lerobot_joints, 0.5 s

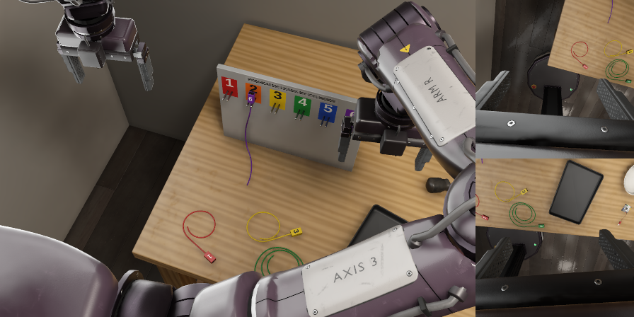R joints -23 128 11 103 -65 30 122, 446 -422 387, 0 0 -100, 0 -100 0, 110. L joints 122 11 -112 84 -78 33 160, 511 29 434, 0 0 -100, 0 -100 0, 110. Torso joints 891. Camera -23 -295 1116, 51 12 -85, 16 -99 -4
{"right_j1.pos": -22.7, "right_j2.pos": 127.8, "right_j3.pos": 11.3, "right_j4.pos": 103.4, "right_j5.pos": -65.3, "right_j6.pos": 29.6, "right_j7.pos": 121.5, "right_grip.pos": 100, "left_j1.pos": 122.4, "left_j2.pos": 10.9, "left_j3.pos": -112.3, "left_j4.pos": 83.7, "left_j5.pos": -78.3, "left_j6.pos": 33.1, "left_j7.pos": 160.0, "left_grip.pos": 100, "t1.pos": 890.8}

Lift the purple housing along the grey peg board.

{"right_j1.pos": -22.4, "right_j2.pos": 128.1, "right_j3.pos": 11.3, "right_j4.pos": 103.2, "right_j5.pos": -65.6, "right_j6.pos": 30.2, "right_j7.pos": 121.3, "right_grip.pos": 100, "left_j1.pos": 122.8, "left_j2.pos": 10.7, "left_j3.pos": -112.3, "left_j4.pos": 83.4, "left_j5.pos": -78.6, "left_j6.pos": 33.6, "left_j7.pos": 159.8, "left_grip.pos": 100, "t1.pos": 858.4}
